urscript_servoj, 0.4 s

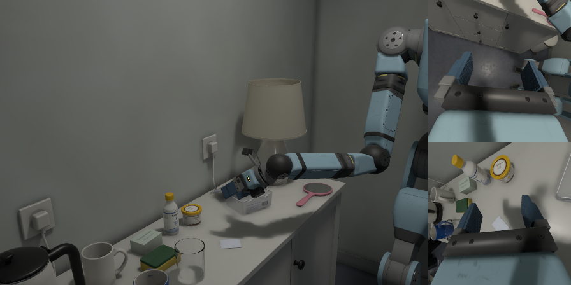R joints 27 -3 28 78 -54 -60 -102, 660 -582 131, 29 -76 -57, -92 -6 -39, 77. L joints 38 8 -31 97 64 -87 145, 595 -5 322, 2 -75 -66, -100 -8 5, 94. Torso joints 432. Camera 1607 72 647, -76 -58 -29, -60 80 -3
servoj([0.4644, -0.0528, 0.4945, 1.3546, -0.9430, -1.0420, -1.7821]) # right
rq_move(47) # right
servoj([0.6593, 0.1416, -0.5446, 1.6882, 1.1215, -1.5271, 2.5327]) # left
rq_move(0) # left
set_torso([0.432])

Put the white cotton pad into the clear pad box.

servoj([0.4581, -0.0120, 0.4082, 1.2937, -0.8428, -0.9753, -2.0142]) # right
servoj([0.6598, 0.1418, -0.5439, 1.6883, 1.1223, -1.5277, 2.5328]) # left
